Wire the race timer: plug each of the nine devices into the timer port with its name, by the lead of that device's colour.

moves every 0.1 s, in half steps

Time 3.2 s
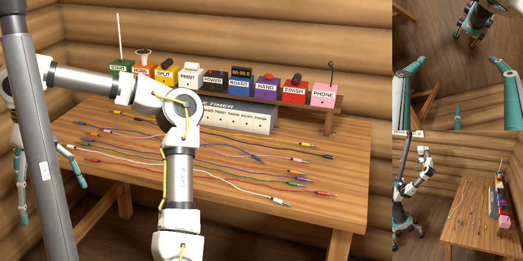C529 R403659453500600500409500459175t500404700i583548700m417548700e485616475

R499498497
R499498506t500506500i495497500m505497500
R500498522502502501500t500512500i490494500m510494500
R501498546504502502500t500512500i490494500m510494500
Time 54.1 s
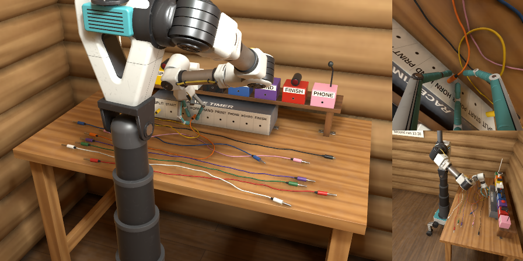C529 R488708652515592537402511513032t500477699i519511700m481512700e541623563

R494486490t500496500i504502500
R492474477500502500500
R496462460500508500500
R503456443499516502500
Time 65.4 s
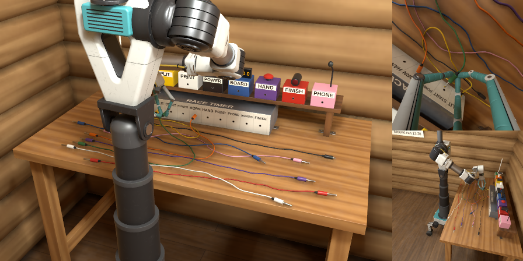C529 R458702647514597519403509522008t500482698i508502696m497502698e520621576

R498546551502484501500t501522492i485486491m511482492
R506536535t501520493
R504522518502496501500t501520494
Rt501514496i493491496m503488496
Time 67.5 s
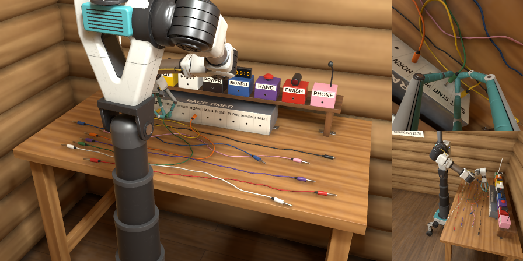C529 R460707658514596524403509521008t500481699i508502696m496502699e514621577

R503498511t501531488i479483488m520479487
R503498515t501533486i476481486m522478485
R503496515t501533486m521477485
R504496518t501535485i474479484m522476484
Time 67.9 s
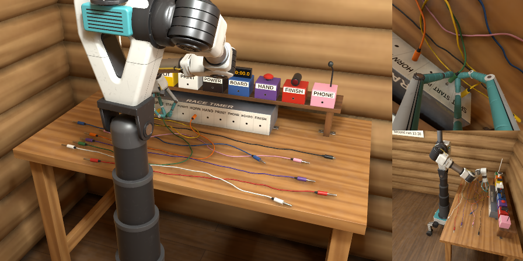C529 R461707659514596524403509521006t500482698i507502695m498502698e513620578

R507496522503500499500t501538482i469477480m527473480
R507496522t501542480i465474477m531471477
R508496523504500497500t501541480i463473474m532470475
R509496525505500498500t501539481
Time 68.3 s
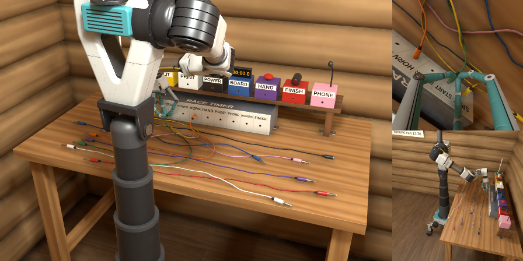C529 R461708661514596524403509521006t500482698i508502695m499502698e512620578

R510496528t501539482m530469476
R510496528505500498500i460480475m542474468
R508494524
R508494520
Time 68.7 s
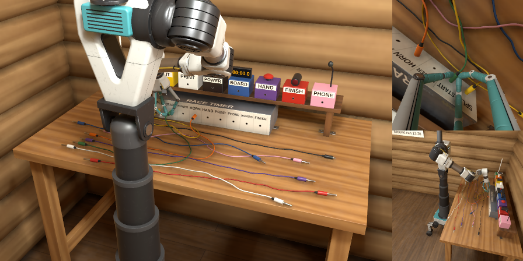C529 R462708664515596525403509522007t500483697i508503695m501503697e511620578

hold
hold
R504494518
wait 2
R500496509506494497500
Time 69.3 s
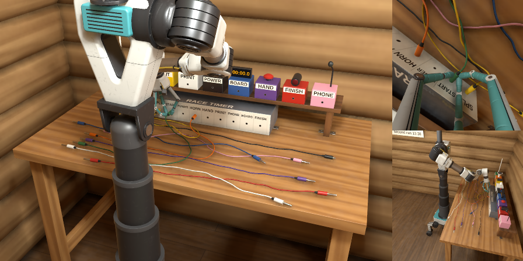C529 R463708664515596525403509522007t500484697i508504695m501504697e511620579

R496496500509492496500
R494498490514488494500
R492498485519486494500t500529488i468482483m532478478
R490498484516488495500t500510497i489494496m512492494
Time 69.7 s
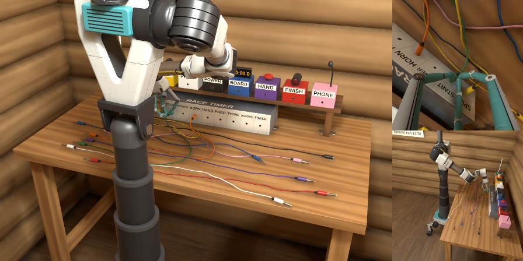C529 R462708663516593532402511518006t500484697i507504695m500504697e514621577

Rt500499500i501501501m501500500
Rt500499500i502501501m500501500
Rt500499499i503501500m500501499
Rt500499500i503501500m500501499
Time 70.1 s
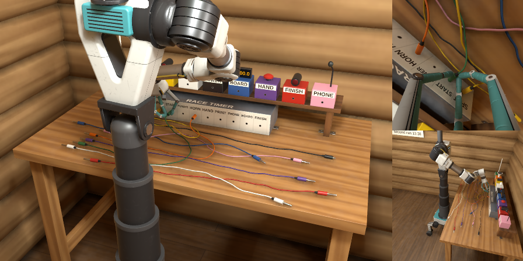C529 R462707662516592537402511516011t500480697i509505696m498505698e516622576

Rt500496500i505503500m495502499
Rt500493501i507504502m488504501
Rt500493502i507505503m485506502
Rt500498502m488504502
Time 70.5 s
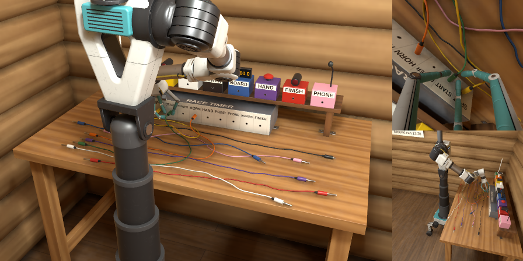C529 R462707662516592537402511515028t500473698i517509698m487509699e516622576

Rt500501501
Rt500503500i502501501
Rt500503500
hold
hold
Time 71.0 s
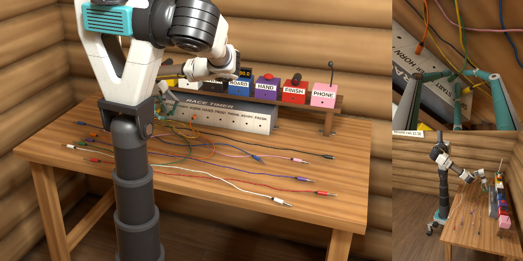C529 R462707662516592537402511515033t500477700i520511700m481511700e516622576

Rm499500500
R497496496t500498500i502502500m497501500
R495486488t500497500i503502500m496502500
R492472476500502500500e515492501
R495460454500508500500m499501500e527494496
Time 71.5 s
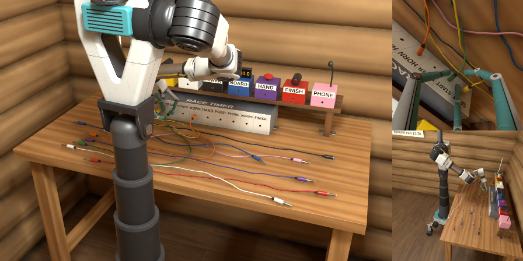C529 R461705660516592537402511516039t500474700i522513700m477513700e518622575

R505458435500516500500e537498490
R524464416499526502500
R542474402498534504500
R560486394497538505500
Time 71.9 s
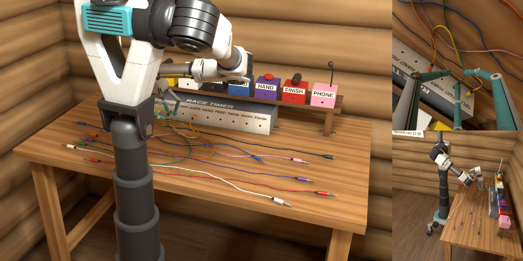C529 R466699644520592533406509531040t500474700i522513700m477513700e526623572

R570496392497540505500
R575502395498542504500
R575504395496542503500
R575504395496542503500e561522431
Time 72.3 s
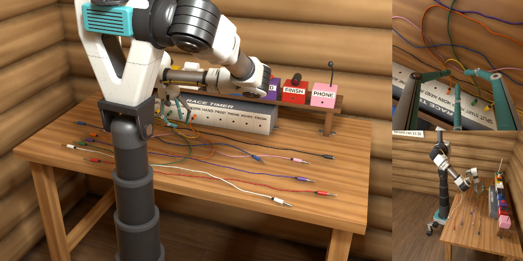C529 R480699625525593527416507554040t500474700i522513700m477513700e538629560

R575502395496540503500
R574500394498540504500
R572500393498540504500
R572496393497542505500
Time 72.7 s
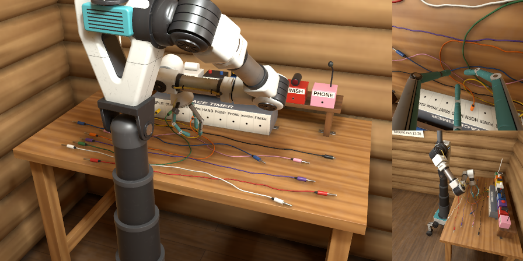C529 R494700606528594519432505573040t500474700i522513700m477513700e549633545

R572496393495542504500
R572494393496542503500e557500408
R572494393496540503500
R570492392498540504500
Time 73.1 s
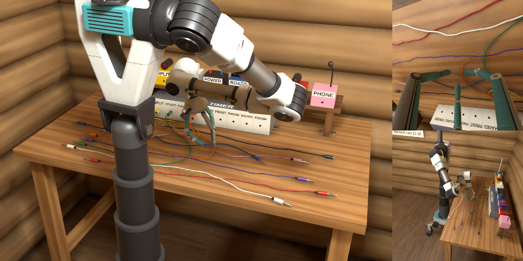C529 R507699586528595510452505587040t500474700i522513700m477513700e559634528

R571494391498540504500
R573494391498542504500
R573494391496542503500
R572492393495542504500e555448387
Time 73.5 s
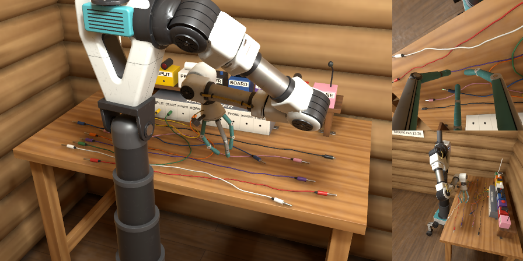C529 R520699566527596502475505597040t500474700i522513700m477513700e568630508

R567492398495538504500
R554494420498530504500
R533496445499520502500
R520496466500514500500e501492442
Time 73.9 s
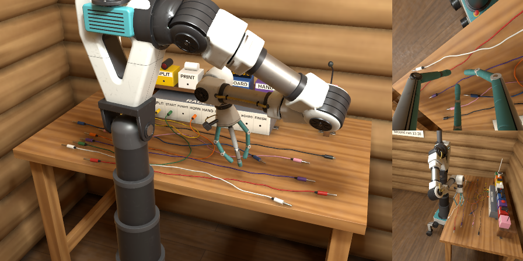C529 R529698552525597497492505600040t500474700i522513700m477513700e575621492

R513496475500510500500e481520433
R513496475499510502500e453548414
R515496472500510500500e434562402
R519498469498510499500e422562403
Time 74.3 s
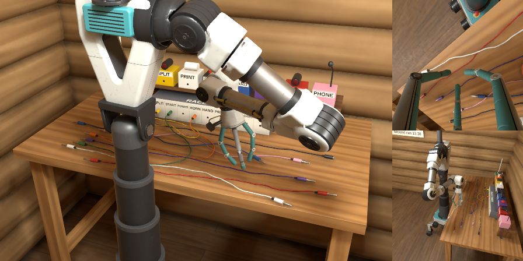C529 R532698548523597495499505600040t500474700i522513700m477513700e568628479

R523498465498512499500e408562400
R530496457500516500500e386564395
R537496447500520500500e369564393
R541496440498522499500e365554404
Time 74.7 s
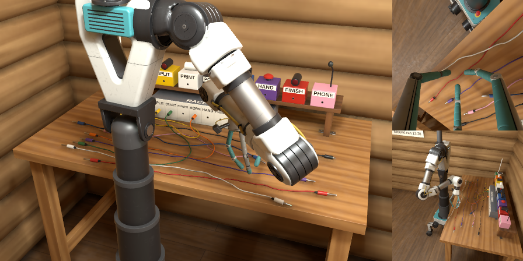C529 R537697540521598492508506599040t500474700i522513700m477513700e549640462

R551500429498526499500e391524411
R563504415497532501500e430486409
R572518418497536501500
R574534433497534501500
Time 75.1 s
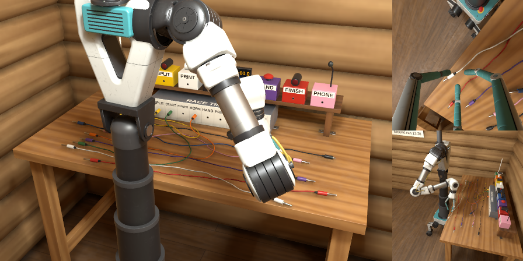C529 R548699526517598487527508596040t500474700i522513700m477513700e534641447

R563546461497528501500
R548550487500520500500
R527538501500512500500
R512520504
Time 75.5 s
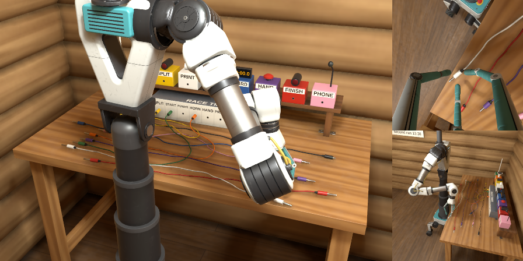C529 R556707522515598485538509592040t500474700i522513700m477513700e532640443

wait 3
R497498501
hold
R498498504
hold
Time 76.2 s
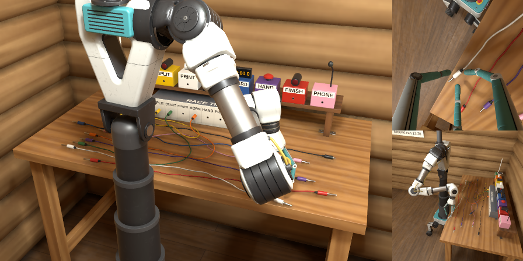C529 R557708523515598485538509592040t500474700i522513700m477513700e532640444

hold
hold
R498500499t500501500i499499500m501499500
R498508499500504500500t500505500i495497500m505497500
R500518500501510498500
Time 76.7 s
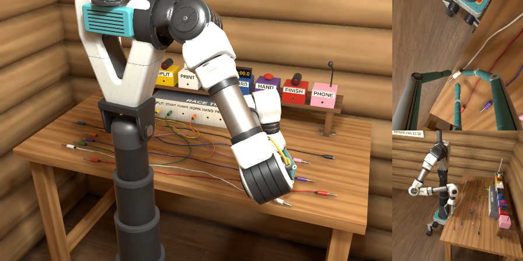C529 R557709523515598484539509592033t500477700i520511700m480511700e532641444

R500528500501516498500t500505500i496498500m504497500
R500532500501516498500t500508498i490494497m510494497
R501530498500512500500t500501500i499500500m501499500
R500528500
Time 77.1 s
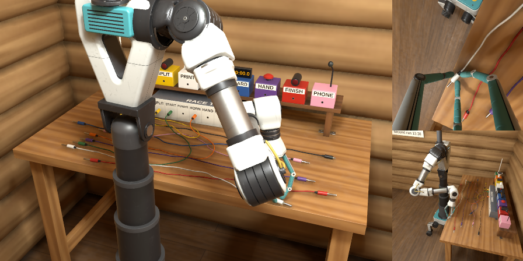C529 R557714522514598484547508588021t500482699i514508699m486508699e529643445

R498522499500504500500t500497501
R498518499
Rt500503500i501501502m503499500
R500514496498500499500t500505500i501501503m505498500
